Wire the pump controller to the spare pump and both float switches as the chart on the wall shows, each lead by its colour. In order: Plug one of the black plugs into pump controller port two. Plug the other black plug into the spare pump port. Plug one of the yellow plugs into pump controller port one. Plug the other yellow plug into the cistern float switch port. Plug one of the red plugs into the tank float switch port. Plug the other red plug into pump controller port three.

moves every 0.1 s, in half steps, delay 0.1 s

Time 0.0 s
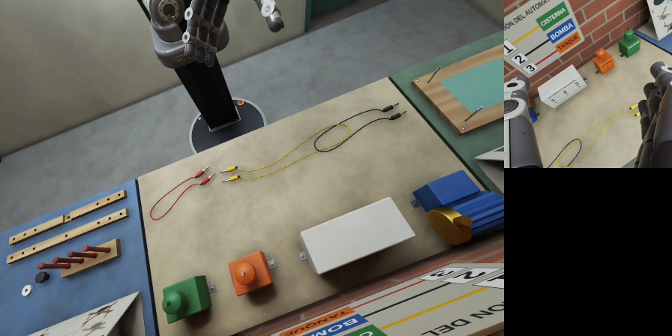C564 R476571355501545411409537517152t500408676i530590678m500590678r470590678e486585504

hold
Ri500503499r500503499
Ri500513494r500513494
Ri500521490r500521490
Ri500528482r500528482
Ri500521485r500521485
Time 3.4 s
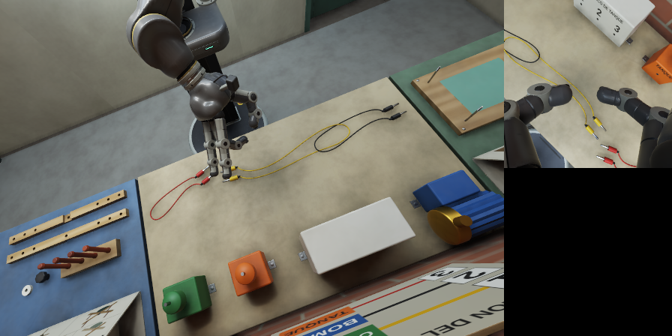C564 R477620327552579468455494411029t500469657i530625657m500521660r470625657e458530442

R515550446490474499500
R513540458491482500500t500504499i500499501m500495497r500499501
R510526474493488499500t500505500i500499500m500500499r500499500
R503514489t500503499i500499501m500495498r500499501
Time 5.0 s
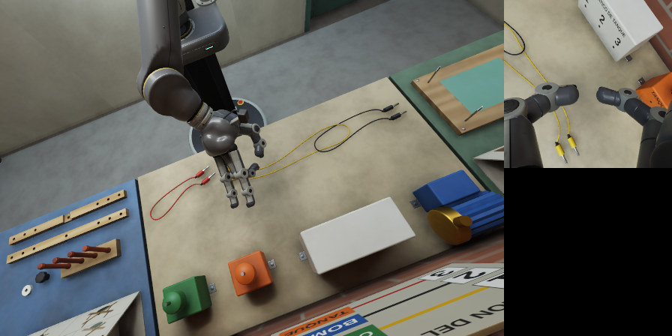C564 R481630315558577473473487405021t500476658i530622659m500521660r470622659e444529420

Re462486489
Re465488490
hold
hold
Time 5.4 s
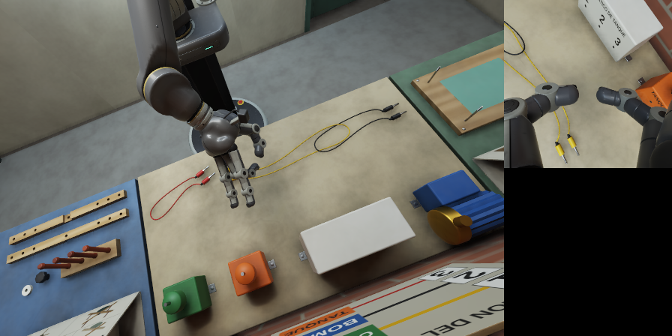C564 R481630315558577473473487405021t500476658i530622659m500521660r470622659e435526418

hold
B501500502
B503500509
B506500521
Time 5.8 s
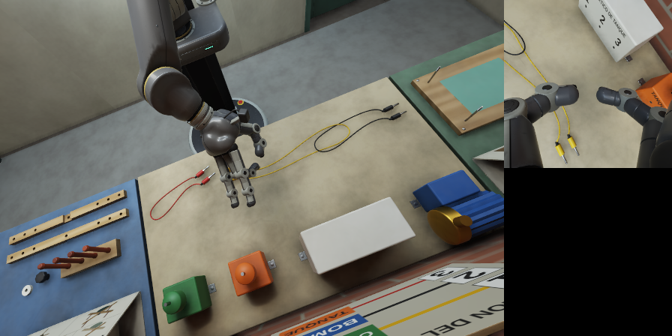C564 R481630315558577473473487404021t500476658i530622659m500521660r470622659e435526418

R503502501 B511500533
B515501544
R503500501 B517501555
R504500503 B519501562
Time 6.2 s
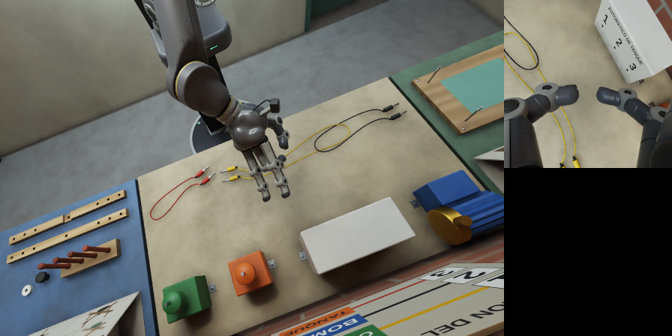C564 R506630323562577482487487402021t500476658i530622659m500521660r470622659e445526418

B522501568
B524502572
R502500499501498502500 B525502575
B524502575
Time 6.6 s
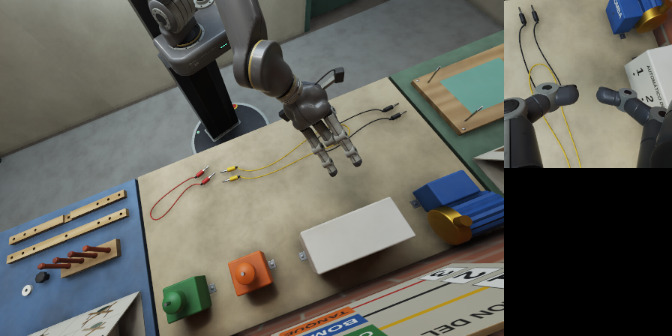C564 R537630339564577494506487401021t500476658i530622659m500521660r470622659e457526420

B523502573
B522502569
B521501562
B519501555
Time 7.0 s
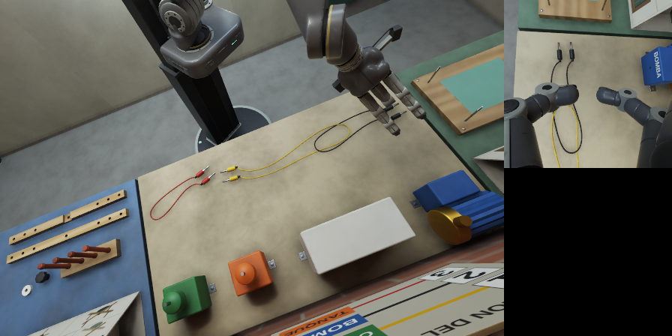C564 R571630367563577510531487406021t500476658i530622659m500521660r470622659e476526428

B515501547
R497500499 B511501537
B508501525
R498498497 B504500513
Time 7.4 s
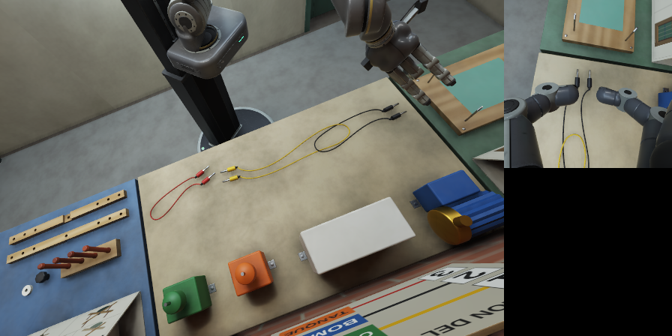C564 R584630382561577517541487410021t500476658i530622659m500521660r470622659e482526432

R497498495
R496498497
hold
R503502501500502500500
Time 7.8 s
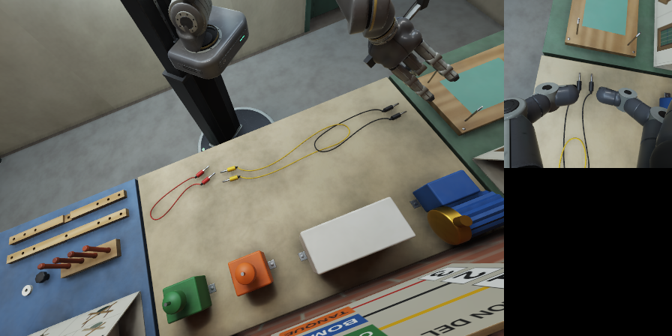C564 R585630383561577517542487410021t500476658i530622659m500521660r470622659e484526432

hold
hold
hold
R500504500
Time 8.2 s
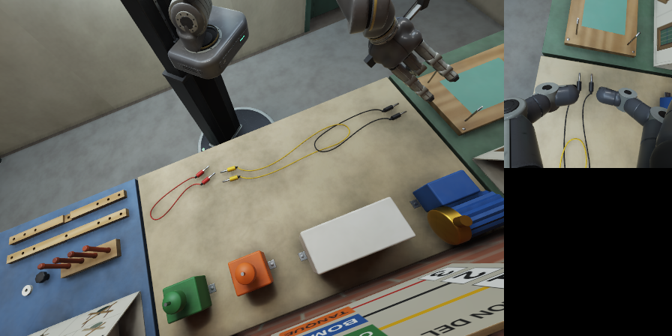C564 R585630383561577517541487410021t500476658i530622659m500521660r470622659e484526433

R500512500e500512500
R500524500e500526500
R500536500e500536500
R500544500e502542499
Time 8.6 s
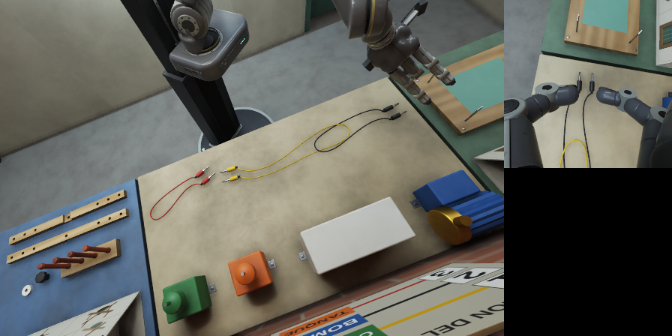C564 R585634383561577517541487410021t500476658i530622659m500521660r470622659e484529433

R500550500e503544498
R500546500e502542499
R500540500e500540500
R500538500e500540500
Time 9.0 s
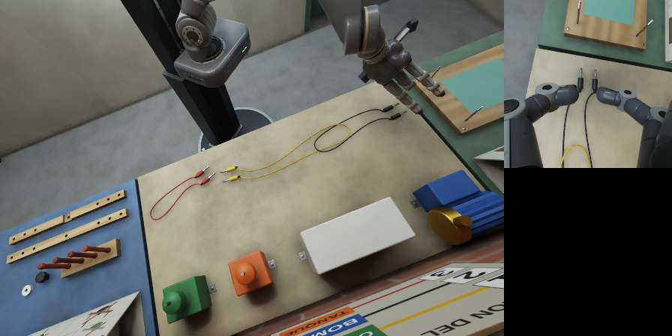C564 R585645383561577517541487410021t500476658i530622659m500521660r470622659e484538432

R500540500e500540500
R500540500e500540500
R500538500e498538501
R500536500e498538501
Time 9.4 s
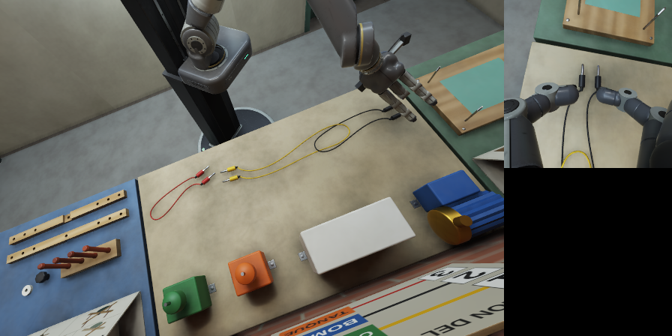C564 R585654383561577517541487410021t500476658i530622659m500521660r470622659e485547432

R500538500e498540501
R500540500e500542500
R500540500e500540500
R500540500e500540500
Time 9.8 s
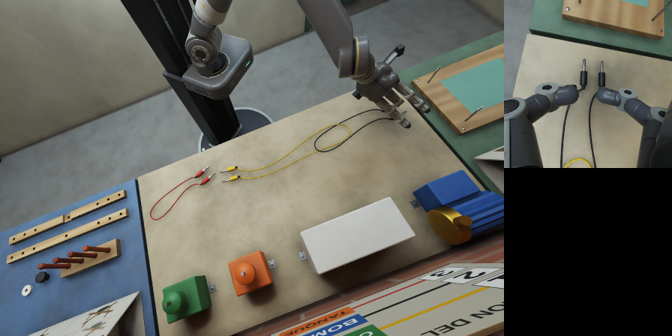C564 R585663383561577517541487410021t500476658i530622659m500521660r470622659e484556432

R498540501e500540500
R498536501e498538501
R500526500e495536503
R499514498e497524502
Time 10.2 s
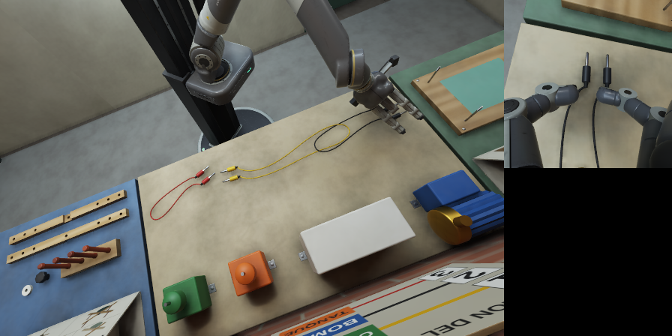C564 R585671384561577517541487410021t500476658i530622659m500521660r470622659e484567433

hold
R500500500
hold
hold
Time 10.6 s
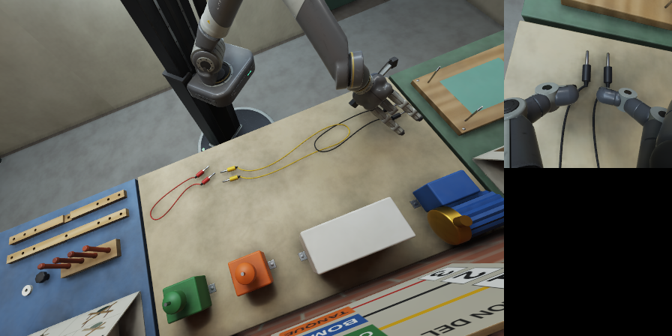C564 R585672383561577517541487410021t500476658i530622659m500521660r470622659e484568433

hold
R511516503
R525530507
R534538508
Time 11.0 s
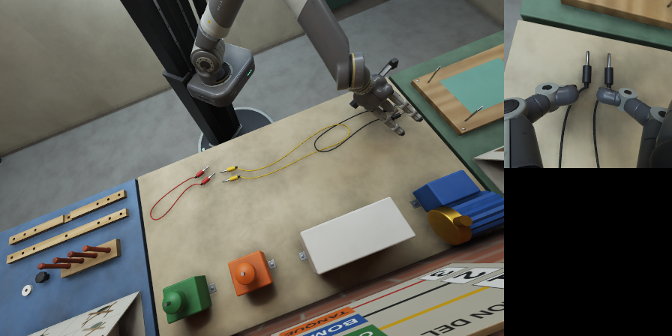C564 R587674384561577517541487410021t500476658i530622659m500521660r470622659e485569433

R532538507
R522534506
R512526505
R504522503
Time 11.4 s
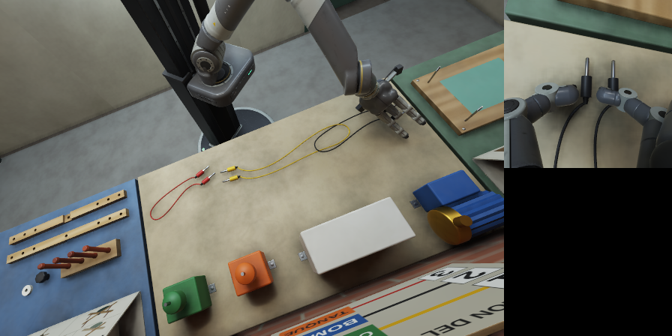C564 R593682385561577517541487410021t500476658i530622659m500521660r470622659e491574432

R500518500
R500512500
hold
hold
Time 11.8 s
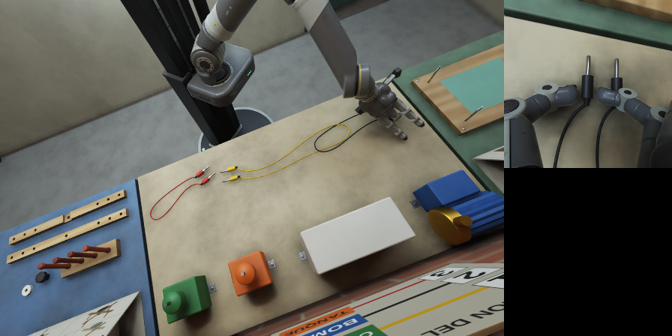C564 R593685386562577517541487410021t500476658i530622659m500521659r470622659e493575431

Rt500504500i500502498m500497501r500502498
Rt500505500m500496501
hold
Rt500504500i500503497m500495500r500503497
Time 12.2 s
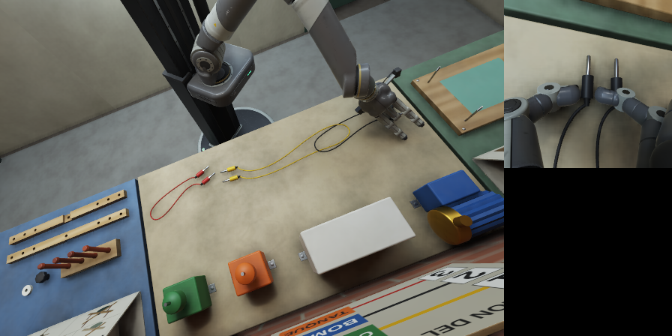C564 R593685386562577516541486410015t500480658i530621660m500518660r470621660e493575431

Rt500503500m500495500
Rt500503500
Rt500499500m500501500
Rt500503497i500502498m500494496r500502498
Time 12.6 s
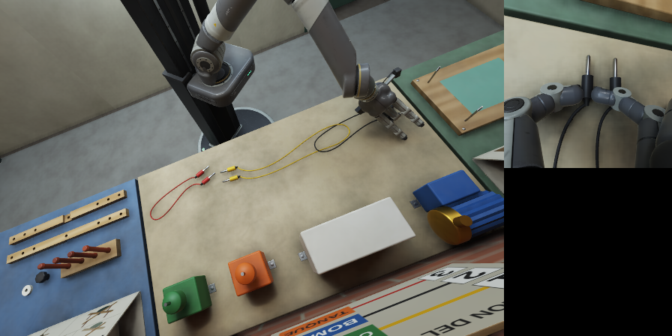C564 R593685385562577516541486410009t500482658i530621660m500514660r470621660e493575431

Rt500507495i500498501m500487492r500498501
Rt500510494i500495504m500483490r500495504
Ri500493505r500493505
Rt500511494i500495504m500482491r500494504
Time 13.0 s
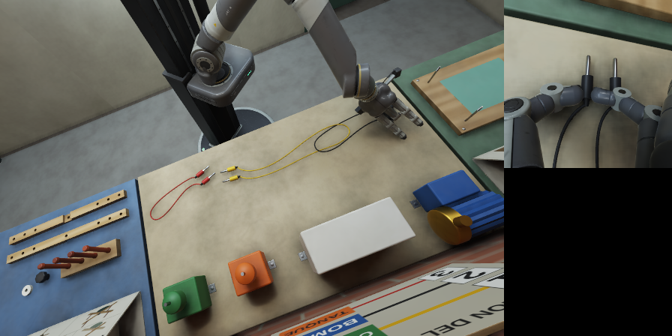C564 R593685385562577516541486410009t500482658i530613667m500514659r470615665e493575431

Ri500497502r500495504
Rt500512493i500499500m500482490r500496503
Rr500496503
hold
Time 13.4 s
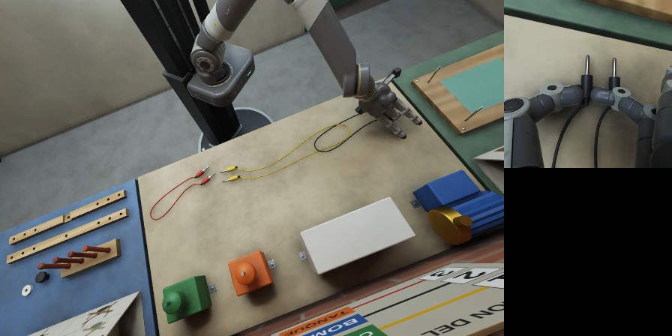C564 R593685385562577515541485410008t500482658i530605672m500513660r470612667e493575431

R499504503
R499492503
R499478503
R498456501504502500500
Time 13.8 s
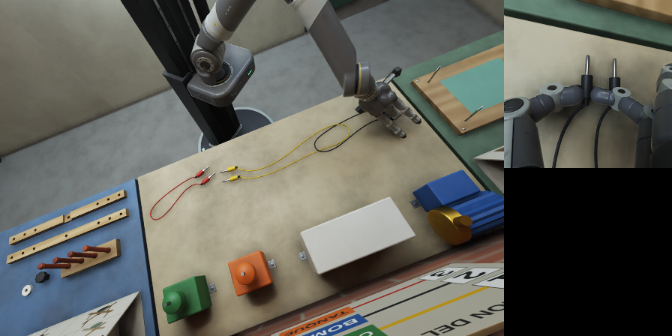C564 R593683385562577516541486410008t500482658i530603674m500513660r470610669e492575432

R494444494502504499500t500509495i500505497m500487492r500498501
R477456476500514500500t500505497m500492496
R460474458500528500500
R450488448498534501500r500498501
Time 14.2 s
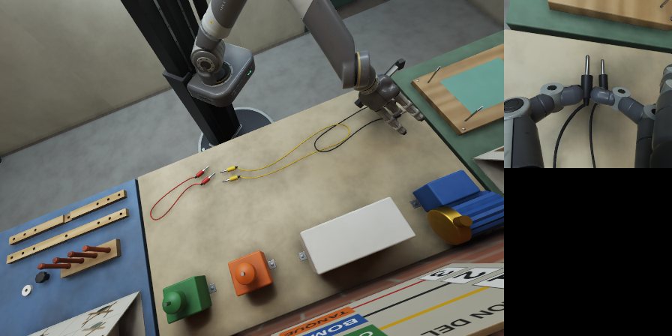C564 R590674382563577511533486407008t500482658i530606672m500513660r470607671e487570433

R446494445498536501500t500507496m500490494r500497502e476480518
R448498444498536501500t500508496m500488493r500496502
R450500443498536501500t500509495m500486492
R447500443497538502500t500510494m500485491
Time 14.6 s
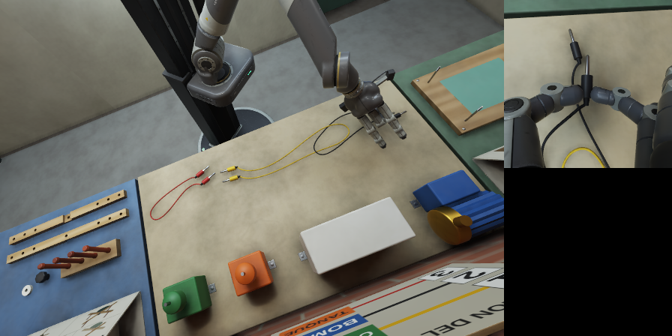C564 R578672369563577493506486401008t500482658i530607671m500513660r470603673e481565436

R448500444497538502500t500511494m500483490r500497501
R449498446498536501500t500512493m500482489r500497502
R450500443498536501500t500513493m500481489r500496502
R450500443497536504500r500496502
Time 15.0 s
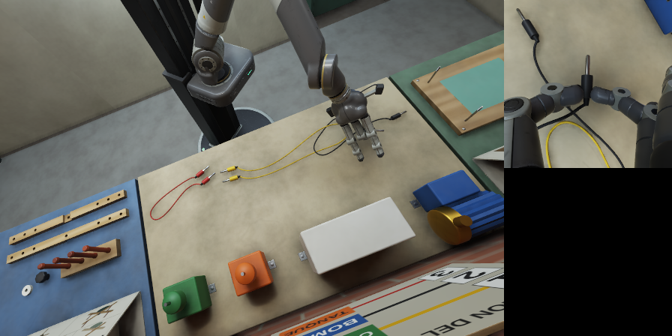C564 R566672356558577475478485404008t500482658i530607671m500513660r470600674e477563438

R451500445497536504500r500499500
R450498443497538502500r500499500e519512526
R450500443497538502500r500499500e530518529
R451502445499536503500r500497501e539524529
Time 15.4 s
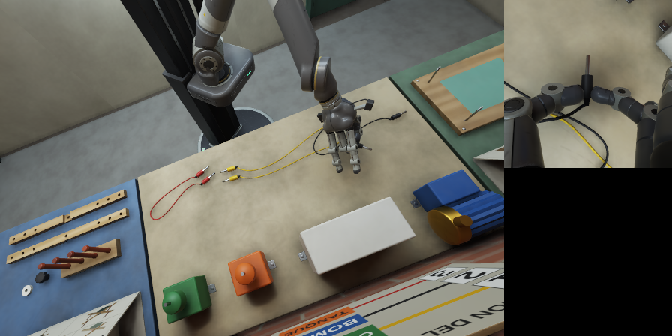C564 R555672343548578459452483414008t500482658i530607671m500514660r470598675e479564442

R450502443499536503500
R452500442497536504500
R452498442497538504500
R452498442499538503500
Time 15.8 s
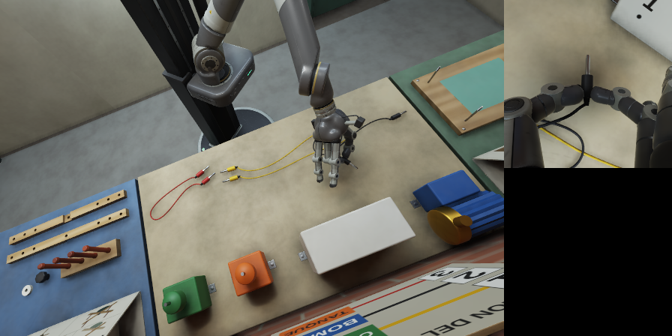C564 R543672330533578447431482430008t500482658i530607671m500514660r470595676e488570448

R452500442498536501500
R451500441497536502500
R452500442497536504500
R459502443499534503500
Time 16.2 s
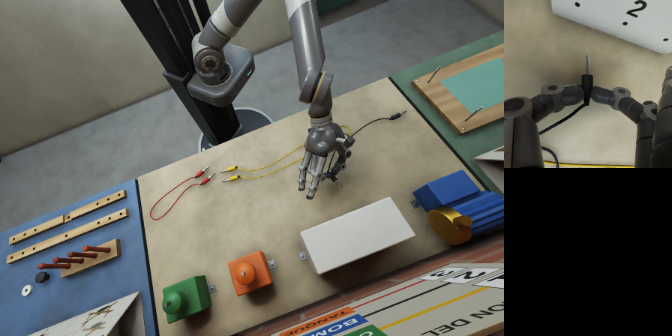C564 R532672317516578439414481452008t500482658i530607671m500514660r470595676e501582450

R464508444499528503500
R484516452499516503500
R502518462
R506512478t500511494m500482490r500499500
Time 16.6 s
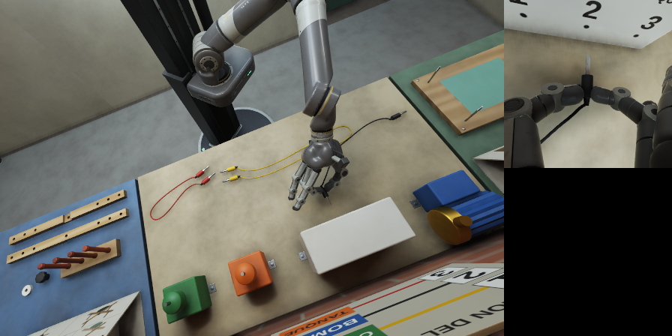C564 R526674306504578438408479468008t500482658i530607671m500514660r470595676e511595445

R501504493t500507496m500488493r500498501
Rt500506496m500490494
hold
R503500498t500507496m500489494r500501500
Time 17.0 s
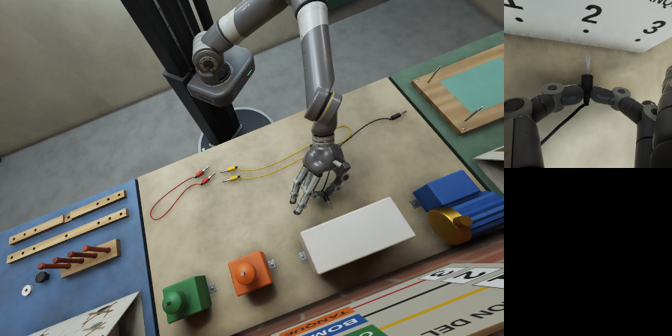C564 R526675304504578438408479468008t500482658i530607671m500513660r470593677e512597442

R510498485499500498500t500508496m500488493
R517498472m500487493
R516500471499500498500
R512500477497500499500t500508495
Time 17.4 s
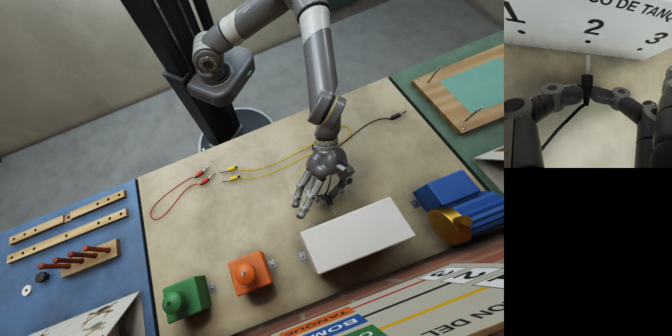C564 R529675300505578437408480468008t500482659i530607671m500513660r470595677e513598439

R507498480
R506498483
R505498484499502498500
R503500485499506498500
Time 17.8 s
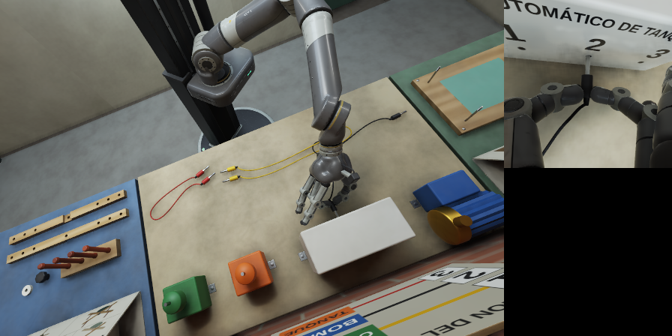C564 R531675295504577436407480469008t500482658i530607671m500513660r470595677e514601435

R506500485500506500500
R504500486500506500500
R503498485500506500500t500509495m500486491
R502500483500506500500t500511494m500483490
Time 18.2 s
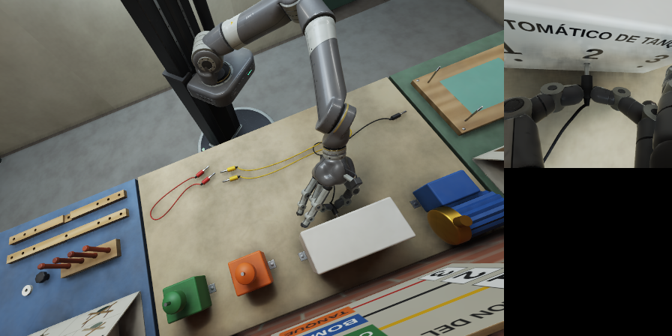C564 R532675293502577437406480473008t500482658i530607671m500514661r470595677e516604433

R500502488500504500500t500512493m500481488
Rt500514492m500478486
Rt500515491m500476484
Rt500517490m500474482
hold
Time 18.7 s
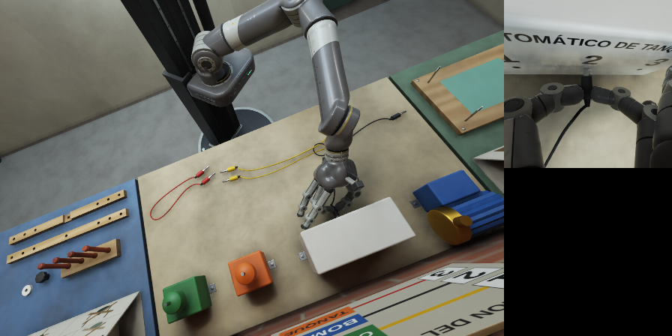C564 R532675292500577437405480475008t500482658i530607671m500514661r470595677e517607432

R498500497
R497498499t500513493m500480487
Rt500504498m500492496
Rt500499500m500501500
Rt500498500m500502500
Rt500496500m500504500
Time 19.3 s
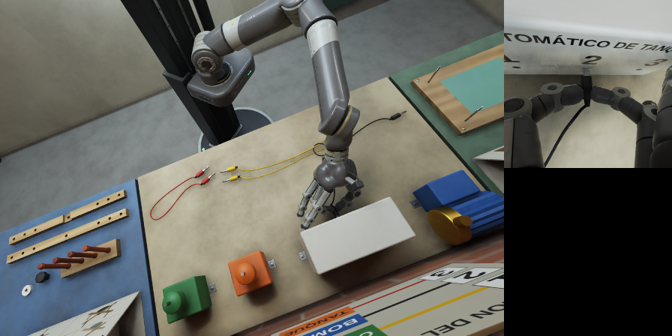C564 R532675292500577437405480475009t500482659i530607671m500514661r470595677e516606432

Rt500496500m500504500
hold
Rt500500499i500508494m500502500r500514493
R499502503i500511492r500517491
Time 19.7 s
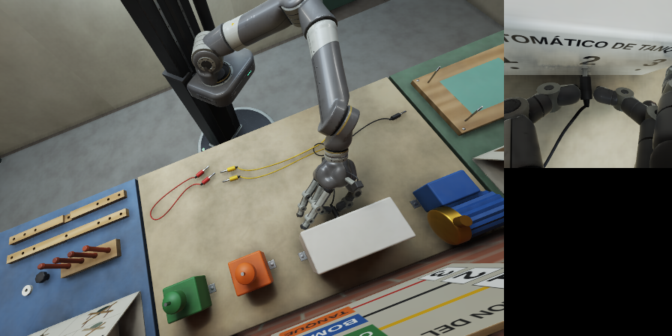C564 R532675291500577437405480475016t500478658i530608670m500518661r470597676e517607432

R496504514i500509494r500517490
R495508524500498500500t500505500i500514488m500495499r500520485
R493508525t500505500i500510491m500494499
R491508521t500505500e502500520
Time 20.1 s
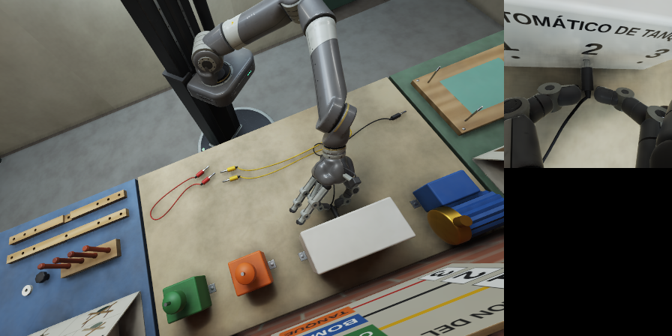C564 R531676295501577436406480474013t500480658i530619662m500516660r470618663e516606435

R493506513t500500499m500499500
R497502504t500503498i500499501m500495498r500499500
R501500493t500503499i500501500m500499500r500500499
R506500485t500503498i500499501m500496498r500499500
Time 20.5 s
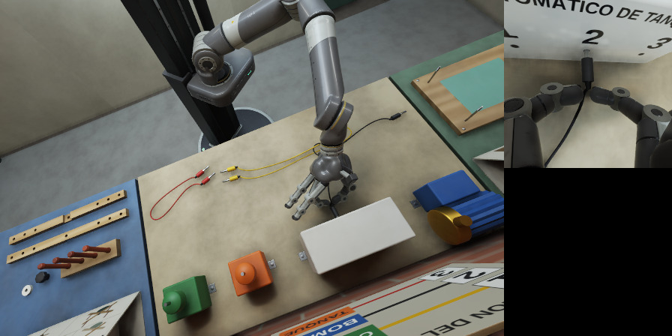C564 R530677297501577436406480474006t500482658i530624657m500512659r470623658e517606437

R507500480t500504498i500494505m500494497r500495504
R507500475t500504498i500493506m500492496r500495504
R509500475t500505498i500492506r500494505
R509500472i500492506m500491497r500493505
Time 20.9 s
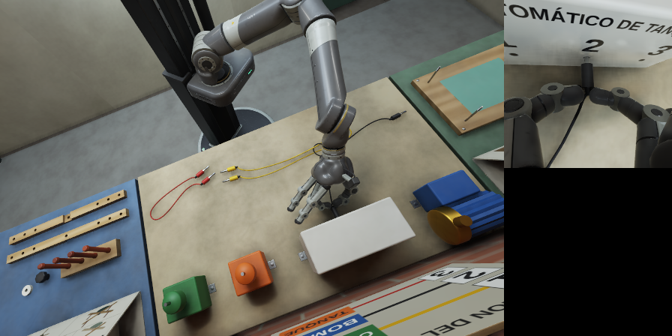C564 R531677294501577437405480474006t500483657i530619662m500512658r470619661e517607435

R506500478t500506497i500492506r500493505
Rt500507497i500492505m500490497r500492505
R503500489t500507496i500492505r500493505
Rt500508496i500492505m500489496r500493504
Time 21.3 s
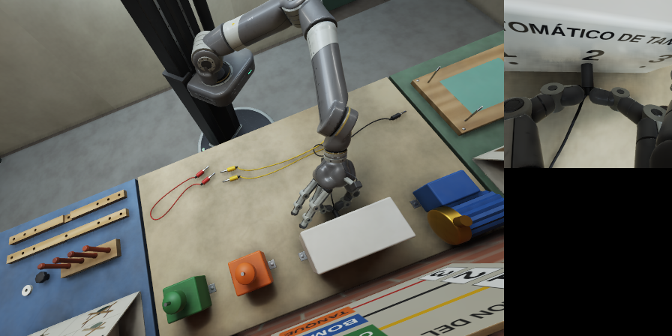C564 R532677292501577437405480474006t500483658i530608669m500512658r470610667e517608432

Ri500493504r500495503
R502500495t500505497i500501499m500494498r500502499
R499498503t500499499i500513491m500502501r500510494
R494490517t500494500i500519487m500509502r500517489
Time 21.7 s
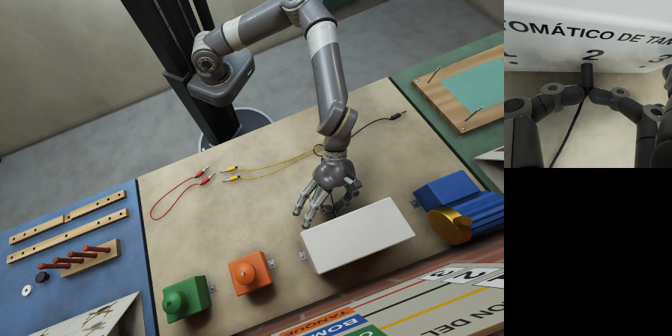C564 R532677292501577436405480474006t500483658i530604671m500511658r470608669e517607433

R486478533501500497500t500493501i500518487m500510502r500515489
R481464552503500494500t500494500i500510492
R481456564503496489500i500505496
R500466569502484492500t500499500m500501500r500503497
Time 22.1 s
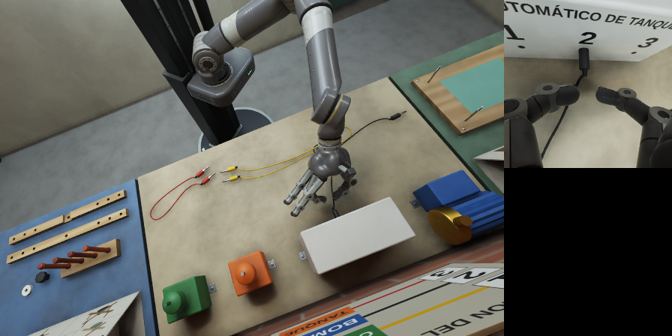C564 R529671301504578437405484474021t500477658i530623658m500521660r470623659e514601439

R520478569502474495500r500503497
R535494558501468497500t500501500
R542502550499464498500t500501500
R544504546499464498500
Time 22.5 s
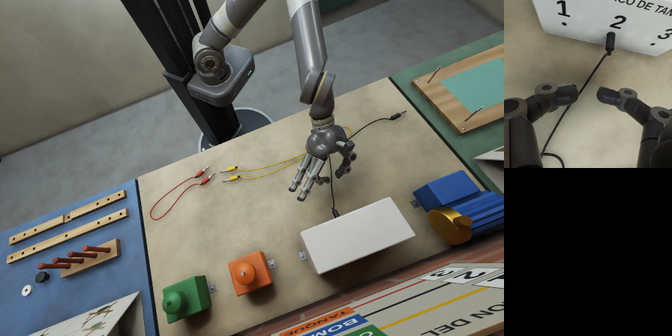C564 R534668315520577440412487454022t500476658i530625657m500521660r470622659e503584448

R544504546499464498500
R544504546499464498500e444450479
R542504545499464498500e446456473
R543504547499462498500e447462468
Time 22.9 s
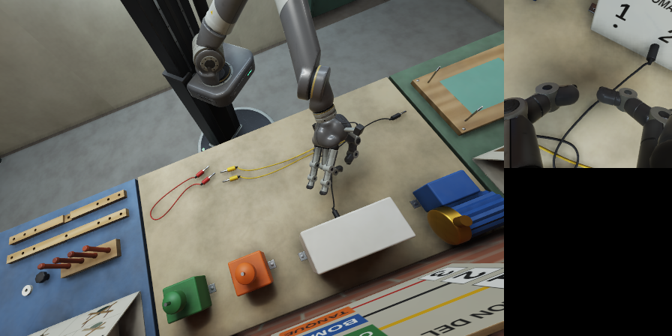C564 R546669327539576448431487429021t500477658i530625657m500521660r470622659e488570444

R544504546501462497500
R544504546501464497500
R544504546499464498500
R543502544500462496500
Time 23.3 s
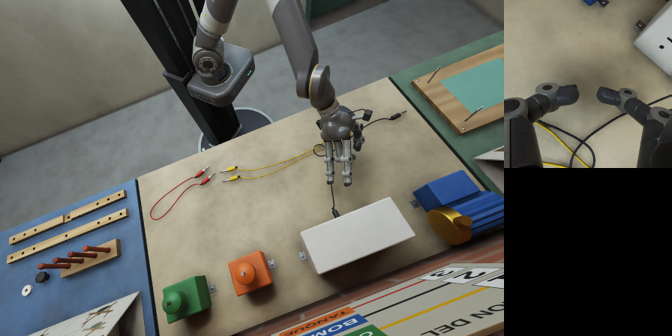C564 R555670336551575458450486414021t500477658i530625657m500521660r470622659e481565439

R543504544500462496500
R545504543501464497500
R546504545501464497500
R545506543501464497500
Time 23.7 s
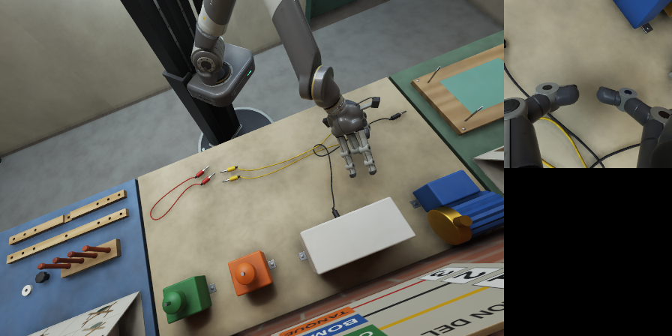C564 R565670347562574474476486404021t500477658i530625657m500521660r470622659e478564435

R543504544501464497500
R546504545501462497500
R545506543501462497500
R544506542501464497500
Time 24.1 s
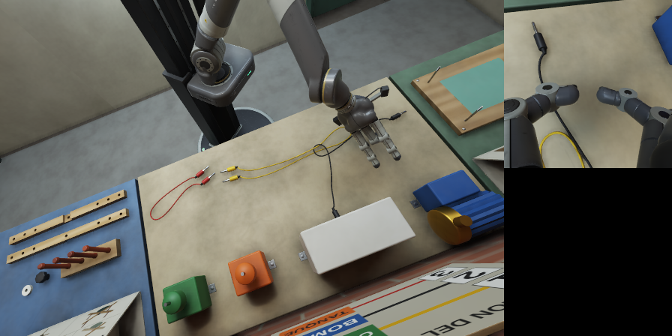C564 R576671357568573492504486401021t500477658i530625657m500521660r470622659e481566431

R545504543501464497500e528522484
R545504543501464497500
R544504542503466498500
R534502531503474498500
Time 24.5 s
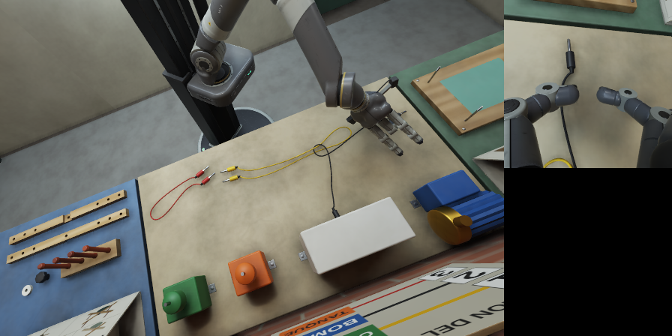C564 R586672368569572512530486406021t500477658i530625657m500521660r470622659e486571427

R523502521502480499500
R511502512
hold
R500498500
